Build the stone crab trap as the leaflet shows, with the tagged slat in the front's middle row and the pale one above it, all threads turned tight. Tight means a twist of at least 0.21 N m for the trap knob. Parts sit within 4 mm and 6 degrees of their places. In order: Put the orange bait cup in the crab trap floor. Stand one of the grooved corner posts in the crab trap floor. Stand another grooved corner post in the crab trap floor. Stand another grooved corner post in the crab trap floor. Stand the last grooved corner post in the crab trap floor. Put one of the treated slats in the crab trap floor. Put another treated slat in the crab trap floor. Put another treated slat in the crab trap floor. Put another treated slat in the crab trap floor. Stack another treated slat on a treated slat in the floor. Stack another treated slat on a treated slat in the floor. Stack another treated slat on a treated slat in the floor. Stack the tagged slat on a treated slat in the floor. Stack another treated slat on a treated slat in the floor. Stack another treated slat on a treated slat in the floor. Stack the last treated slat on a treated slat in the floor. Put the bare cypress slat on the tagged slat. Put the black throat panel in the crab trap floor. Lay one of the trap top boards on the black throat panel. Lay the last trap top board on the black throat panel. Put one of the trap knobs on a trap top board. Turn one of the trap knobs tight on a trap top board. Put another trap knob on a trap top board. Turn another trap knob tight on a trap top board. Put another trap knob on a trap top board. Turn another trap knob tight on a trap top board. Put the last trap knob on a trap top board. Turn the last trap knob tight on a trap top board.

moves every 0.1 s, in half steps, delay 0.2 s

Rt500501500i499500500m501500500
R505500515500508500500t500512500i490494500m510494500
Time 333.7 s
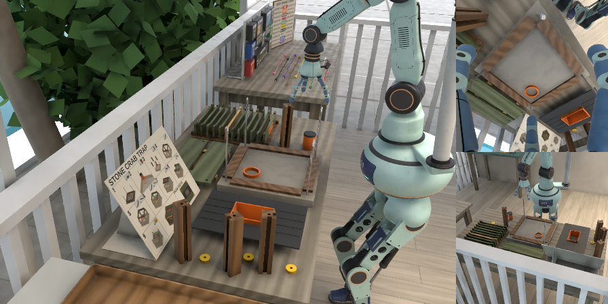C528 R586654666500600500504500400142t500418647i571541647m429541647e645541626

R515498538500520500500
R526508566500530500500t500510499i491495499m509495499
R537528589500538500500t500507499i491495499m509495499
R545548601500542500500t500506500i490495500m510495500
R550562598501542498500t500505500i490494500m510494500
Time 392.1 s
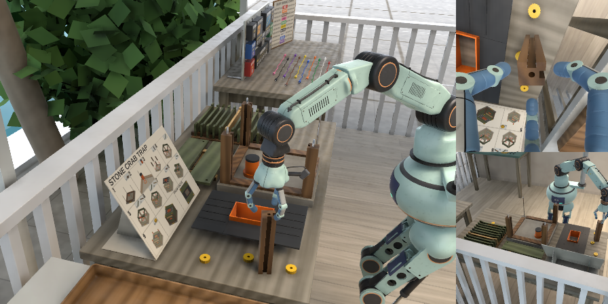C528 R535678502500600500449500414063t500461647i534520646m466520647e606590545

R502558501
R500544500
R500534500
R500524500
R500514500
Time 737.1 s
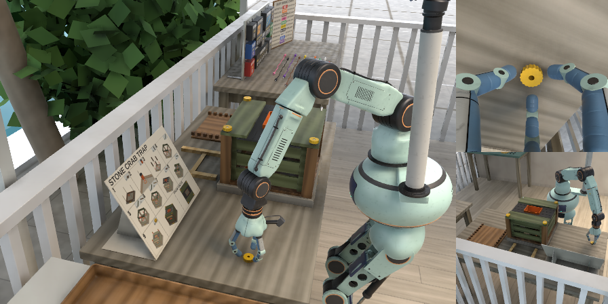C528 R524728513499600500456500410046t500469646i527515646m473516646e566595543

hold
hold
Rt500505500i495498500m504497500
Rt500511500i490495500m510494500
Rt500511500i490495500
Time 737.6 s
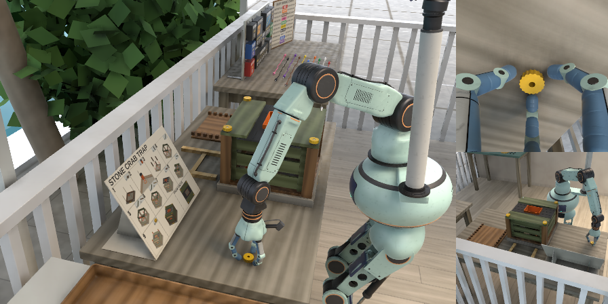C528 R524731513499600500456499410046t500469646i527515646m473516646e565598542

Rt500511500i490494500m510494500
Rt500501500i498499499m502499499
Rt500506497i491495495m509495495
Rt500511493i485491490m516491490
Rt500513493i483491490m517490490
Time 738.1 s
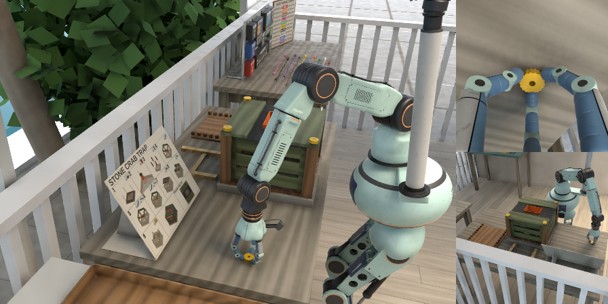C528 R524731513499600500456499410029t500478647i519511647m480511647e565597542

R500498500i484492492
R500484500
R500472500
R500466500i485492492
R500468500
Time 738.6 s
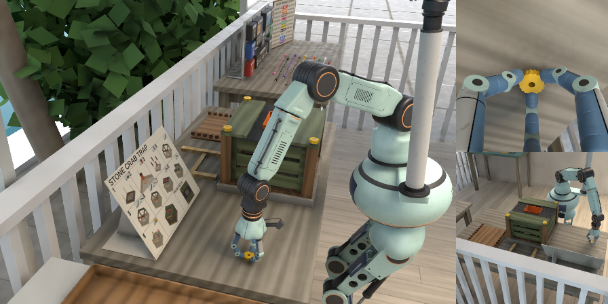C528 R524729513499600500456499410026t500479646i518510646m481511646e566596542

R500480500
hold
hold
R500472500
R500438500500498500500
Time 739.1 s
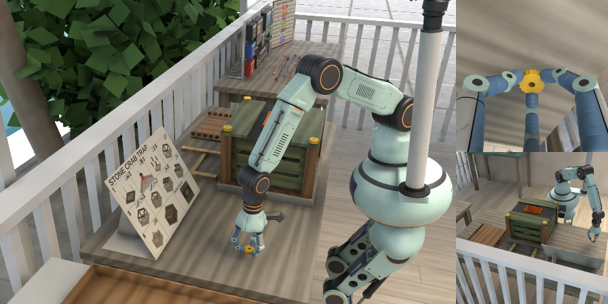C528 R524723513499600500456499410026t500479646i518510646m481511646e567592543

R502406505500496500500
R508384514500494500500
R513376527500492500500
R519378539501492498500
R529390558501492498500
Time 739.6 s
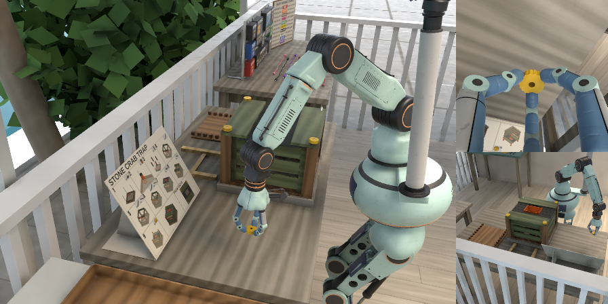C528 R525701515498600499460499409026t500479646i518510646m481511646e574578548

R536400574501492498500
R544418587501494498500
R550434598501494498500
R553450608501494498500
R555462613503492499500
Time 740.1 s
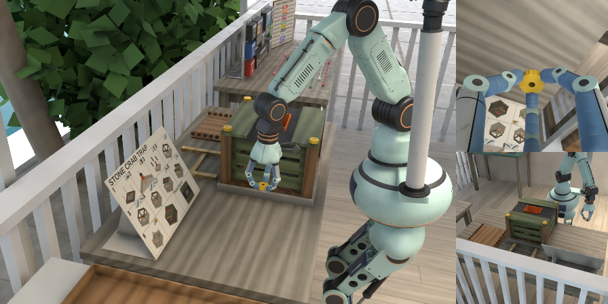C528 R535674534499600499466498406026t500479646i518510646m481511646e592556564

R558468617503494499500
R560474617501494498500
R560476617501494498500i485493493
R560476617503494499500
R559476615503494499500
